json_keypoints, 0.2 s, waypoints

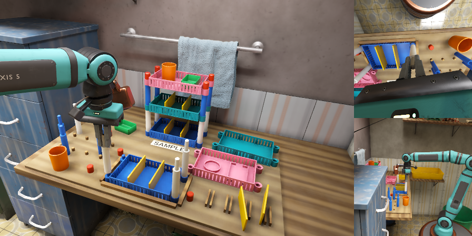R 476 -47 165, 0 1 -100, -41 91 1, 11. Camera 111 -514 563, 75 46 -48, 55 -84 5
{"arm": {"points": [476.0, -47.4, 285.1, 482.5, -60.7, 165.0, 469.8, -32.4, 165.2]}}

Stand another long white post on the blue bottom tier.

{"arm": {"points": [475.4, -46.4, 262.8, 480.2, -55.8, 142.8, 472.0, -37.5, 142.7]}}
